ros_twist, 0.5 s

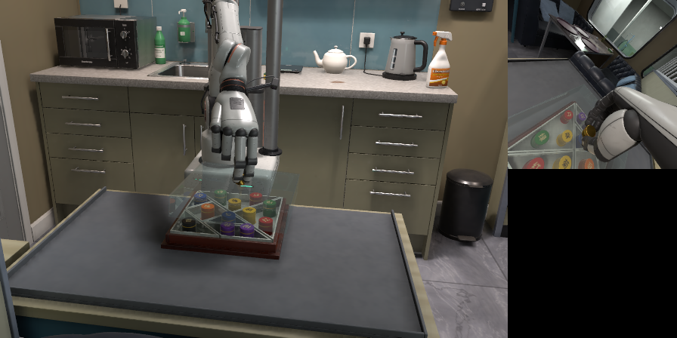R 568 153 939, 6 -4 -100, 95 30 5, 20, tips 22 45 176, 33 87 177, 8 86 178, -14 61 80, -31 59 73. Base. Camera 1637 336 1363, -93 -13 -36, -15 99 2

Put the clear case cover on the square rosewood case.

twist: {linear: {x: -0.023, y: -0.029, z: -0.016}, angular: {x: 0.00, y: -0.01, z: 0.00}}
gripper: {position: 0.005}
thumb: {thumb_x: 0.000, thumb_y: 0.000, thumb_z: 0.000}
index: {index_x: 0.000, index_y: 0.000, index_z: 0.000}
middle: {middle_x: 0.000, middle_y: 0.000, middle_z: 0.000}
ring: {ring_x: 0.000, ring_y: 0.000, ring_z: 0.000}
little: {little_x: 0.000, little_y: 0.000, little_z: 0.000}
cmd_vel: {linear: {x: 0.000, y: 0.000}, angular: {z: 0.000}}
